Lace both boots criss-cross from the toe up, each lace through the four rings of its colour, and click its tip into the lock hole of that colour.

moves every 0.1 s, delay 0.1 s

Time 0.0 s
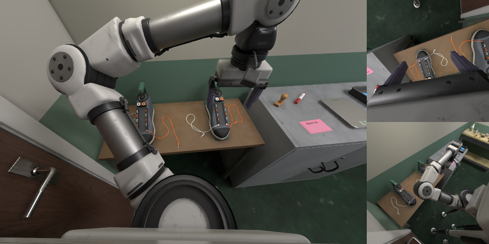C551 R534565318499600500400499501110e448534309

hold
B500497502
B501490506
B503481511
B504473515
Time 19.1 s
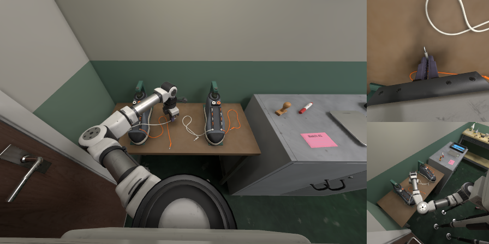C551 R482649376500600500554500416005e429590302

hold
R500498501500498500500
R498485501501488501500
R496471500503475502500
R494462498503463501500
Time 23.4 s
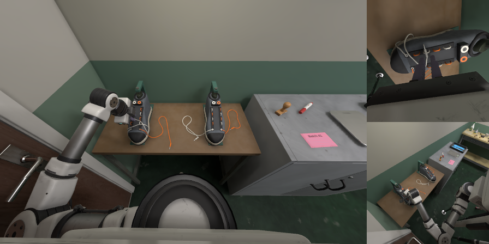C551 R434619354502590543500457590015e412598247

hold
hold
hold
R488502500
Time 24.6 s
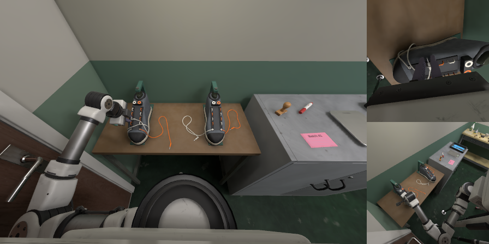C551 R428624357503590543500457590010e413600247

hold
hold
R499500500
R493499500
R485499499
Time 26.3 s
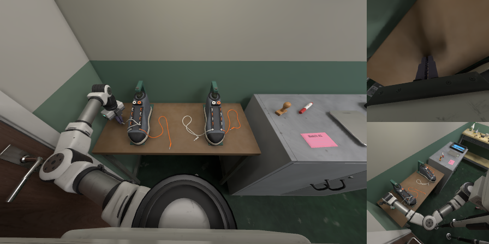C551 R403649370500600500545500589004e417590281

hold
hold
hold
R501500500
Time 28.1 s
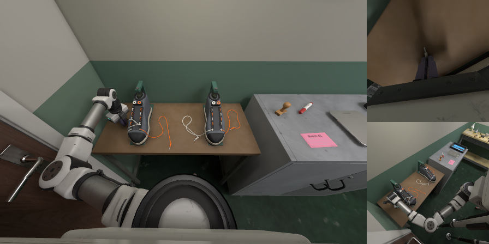C551 R409650367500600500545500589005e416593276

R500493500501506499500
R500479500502518498500
R499465499503531498500
R500459499503541499500
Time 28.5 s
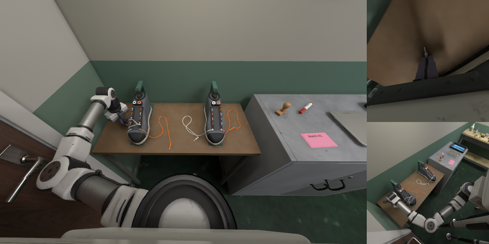C551 R409644366502600502559497581005e415589275

R502460496503546500500
R504463492502548502500
R506466487502548504500
R509469483502547507500e495488481
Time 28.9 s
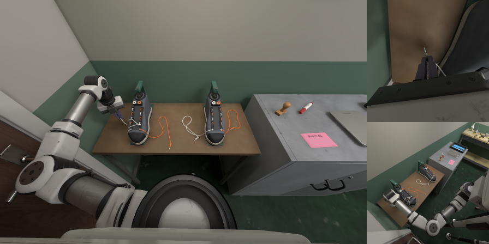C551 R410628364503600505596496528005e413581271

R512474481502546509500e494489478
R515479482502545511500e494487477
R517487485502544514500e496490479
R519489492503543516500
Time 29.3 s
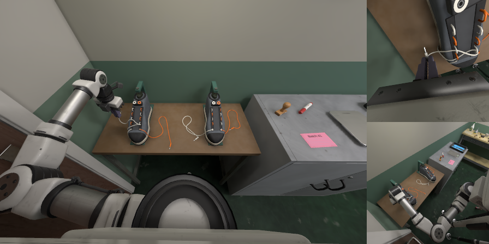C551 R416618357492599510592511463005e411575261

R522496497503541517500
R524501503503539518500
R525505506504535518500
R525506507504530516500
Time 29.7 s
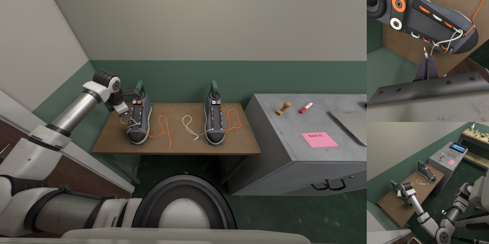C551 R425616356477594523552532421005e410573257

R520505506503522512500
R511503504502511506500
hold
R500500500500500500500
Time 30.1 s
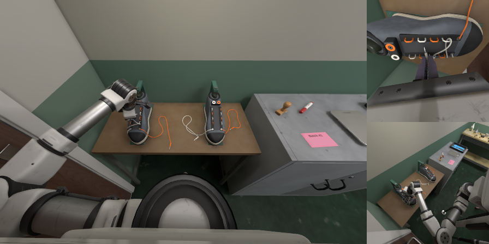C551 R431618358471589534525541412005e410572256

hold
hold
hold
R503500501
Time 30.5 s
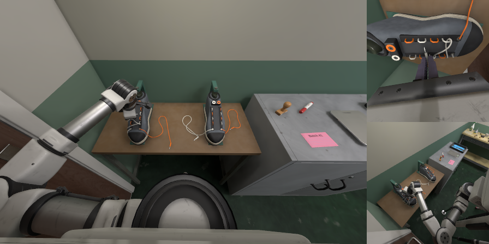C551 R431618358471590533525541412005e410572257

R507501503500501500500
R511502505500503500500e500504506
R512502506501507500500e500508504
R512503506502513496500e499512495
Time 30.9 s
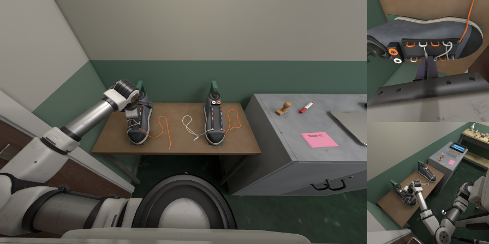C551 R435619360472589535521541411005e410574259

R510504506503518491500
R507505506502520487500
R505504505502519487510
R503503502501512492500
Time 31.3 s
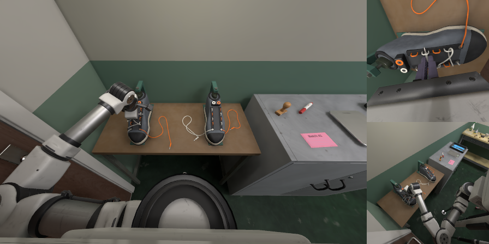C551 R438621362493591542506542409005e410581253

hold
hold
R499499500500500500500
R499493496
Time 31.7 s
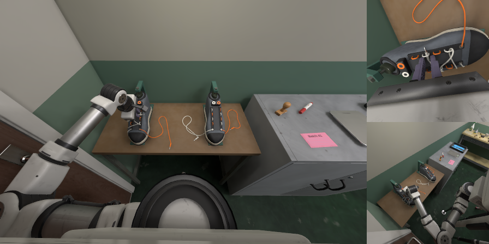C551 R439621362501590543501543410015e410583252

R499487493
R502487494
R505492496
R505497498
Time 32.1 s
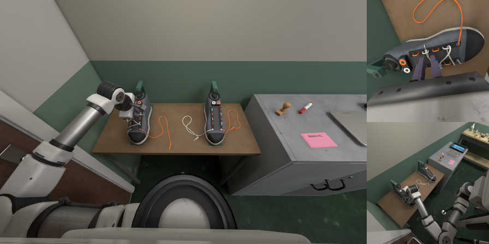C551 R439616360501590543501543410015e410580251

hold
hold
hold
R513501501
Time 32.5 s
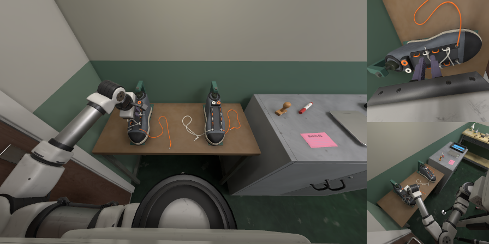C551 R440616360501590543501543410015e410580251

R523502502
R519507504
R506512505
R499513506
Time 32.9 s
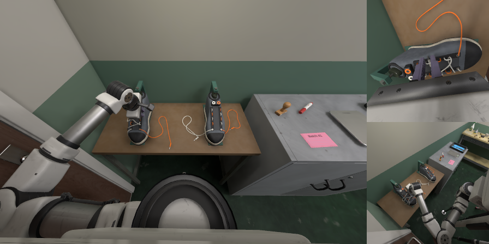C551 R446619361500590543501543410015e410581254

R499510505500500500485
hold
hold
hold
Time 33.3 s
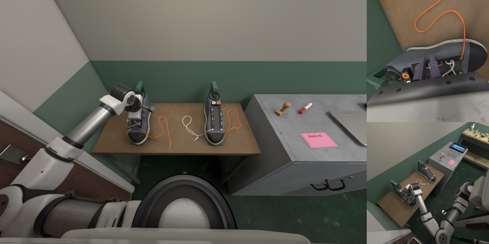C551 R446622362500590543501543410004e410582255

hold
hold
R501501499
R507500499
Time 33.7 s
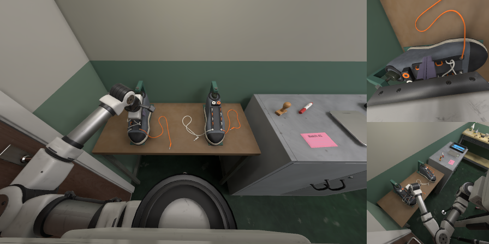C551 R446621362500590543501543410000e410582255

R515498499499500499500
R526497499497497498500
R534499502494492496500
R539506515490484494500
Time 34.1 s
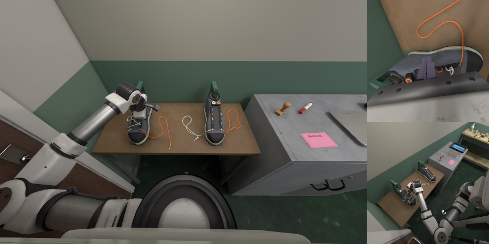C551 R455621362501592539507539408000e411580262

R539515529486479493500
R534522541486479494500e524502572
R528527546488482495500
R525530547489483497500
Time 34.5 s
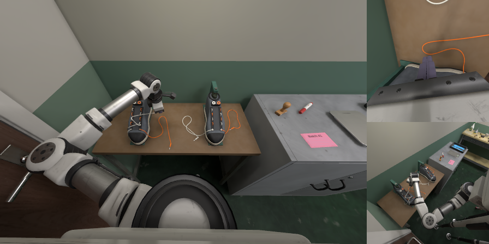C551 R471631380501598519538517409000e420580290

R523532545489482498500
R520534536487479498500
R516535524487478498500
R511531514492485499500
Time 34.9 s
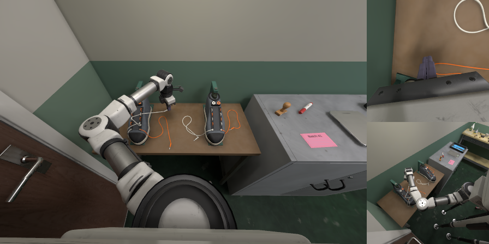C551 R478643392500600502560502420000e435584311

R507524508
R503514504
R501506501500501500515
hold
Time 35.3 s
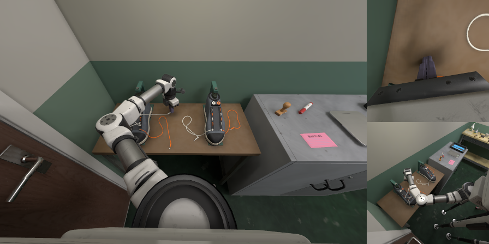C551 R480650394501600500564499424000e439587314

hold
hold
hold
hold
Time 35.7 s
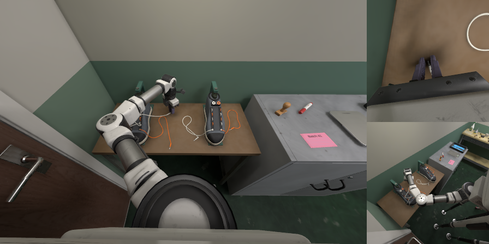C551 R480650394501600500564499423015e439587314

R498500499
R490500493
R483499486
R485500487
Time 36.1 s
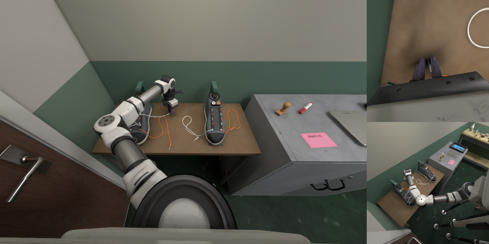C551 R477649391500600500564499423015e436587311

R492501493
R497502497
R498502499
hold
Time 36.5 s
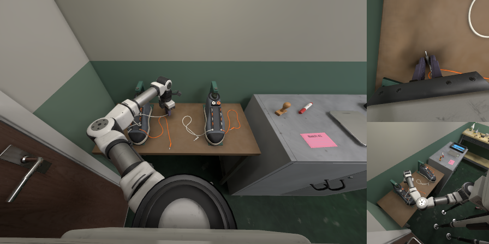C551 R474650390501600500564499423015e434587309

hold
R497501497
R494500496500500501485
R495500496
hold
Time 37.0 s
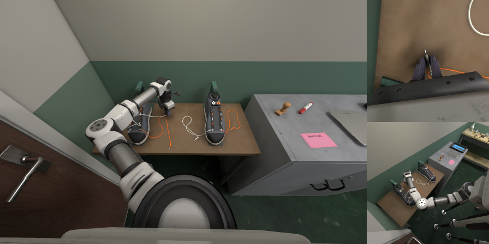C551 R473650388500600500564500423015e433587308

R500500500
hold
hold
R500498500500498500500
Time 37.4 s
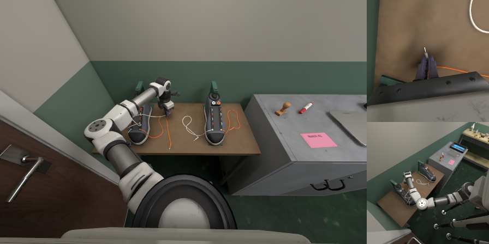C551 R473650388500600500564500423005e433587308

R500484500501490500500
R500469500502479501500
R500457499503467501500e495484496
R498455496503459499500
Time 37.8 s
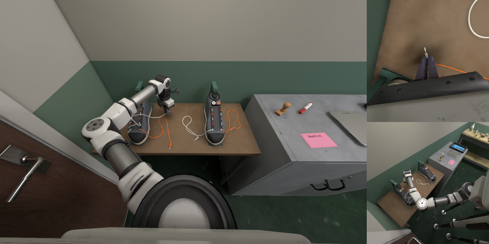C551 R473641388499600501578502438005e432582307

R493456488503455497500
R488459478502455495500
R482464466502457493500
R477470458501459491500
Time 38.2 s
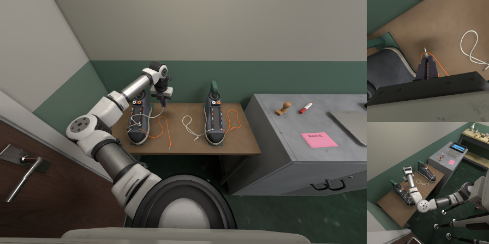C551 R469623382501600505600499496005e424576298

R473475456501460489500
R473480460501462487500
R472487470502462485500e482516452
R472493481502462483500
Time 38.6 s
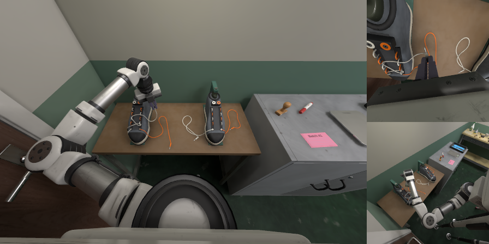C551 R459613365512599511586484549005e414579276

R473500493502463482500
R474505501503465481500
R474507506504470483500
R476507507504476486500
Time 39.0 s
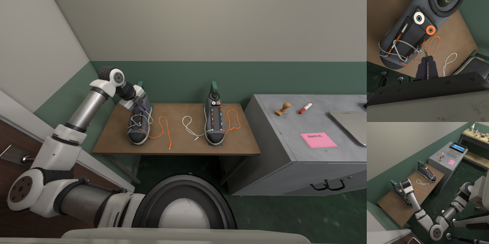C551 R448614362528592526543464583005e412590262

R485505505502485491500
R494502502
R499500501
hold
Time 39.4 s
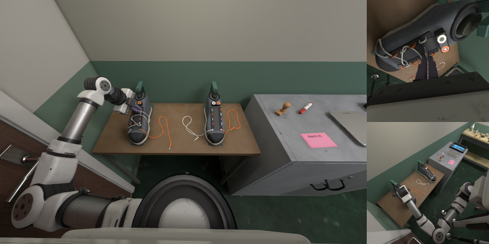C551 R442615364532588533524458588005e412593260

hold
R500500500500500500500
hold
hold
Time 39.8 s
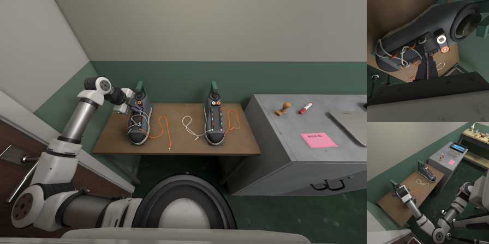C551 R442615364532589533524458588005e412593260

hold
R497501501
R494502502500499500500
R490503504501497499500
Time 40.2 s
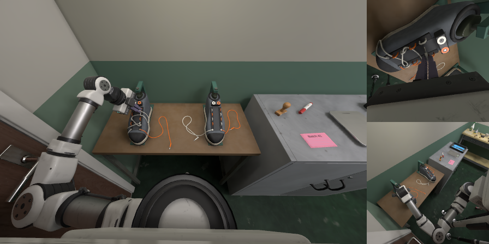C551 R441616364532588534523458588005e412593260

R488503506501493500500
R488503507501487504500
R490503507502482510500
R492504506502479513500
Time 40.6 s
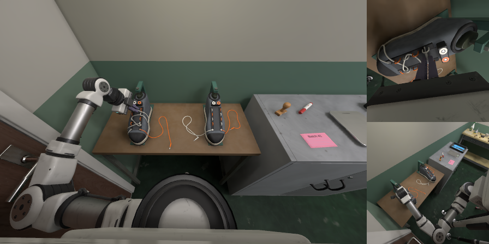C551 R436617367517590541508457590005e412592258

R493504504502481512510
R496502502501488508500
R498501500
hold
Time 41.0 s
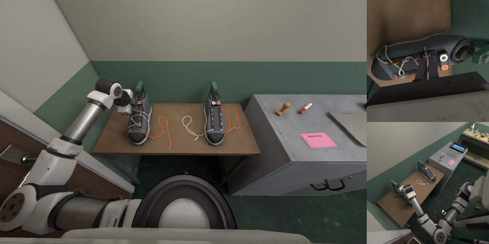C551 R435618368502590543499457590015e411589258

R500499499
R500492497
R500486494
R498487493
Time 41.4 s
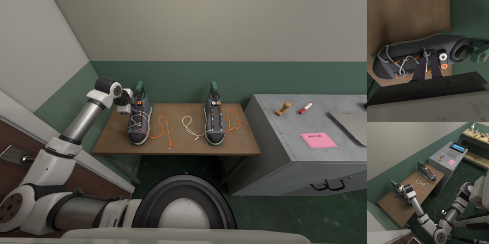C551 R435615367502590543499457590015e411587257

R497493496
R497497498
hold
hold
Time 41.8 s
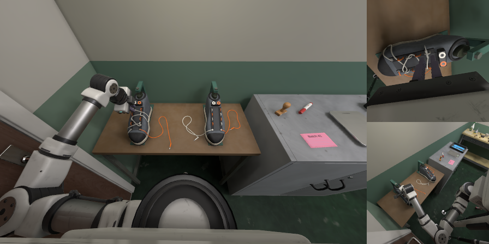C551 R433613366502590543499457590015e411586256

hold
R487502501
R477504502
R481509503
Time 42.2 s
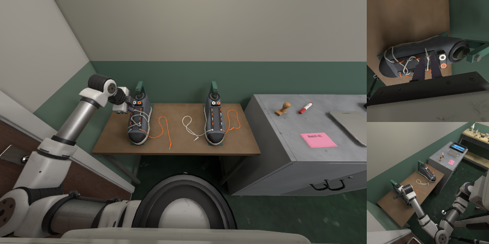C551 R429614366503590543499457590015e411587255

R494512505
R501512506
R502510505499500500485
hold
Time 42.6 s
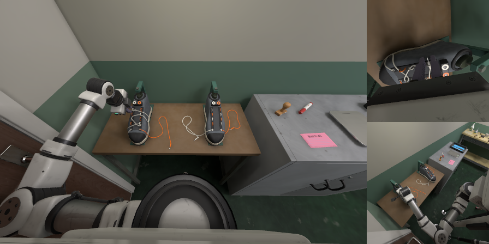C551 R428619368503590543499457590015e411589257

hold
hold
hold
hold
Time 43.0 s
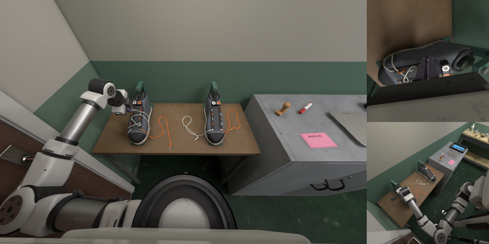C551 R428619368503591542499458591005e411589257

R499500500
R493500500
R485499499500501501500
R475498499499506503500
R467495499497513506500
